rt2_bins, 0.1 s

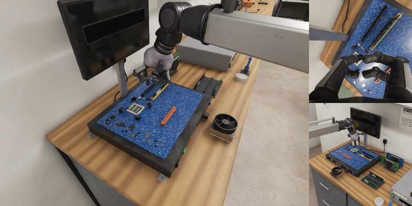R 1030 -233 148, 39 0 -92, -75 -58 -31, 0, tips 0 0 147, 18 12 109, -18 11 109, -18 -11 108. Camera 745 184 476, 40 -65 -65, -85 -52 -1

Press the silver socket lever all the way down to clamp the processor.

0 128 128 128 128 128 128 255 128 128 128 128 128 128 128 128 128 128 128 128
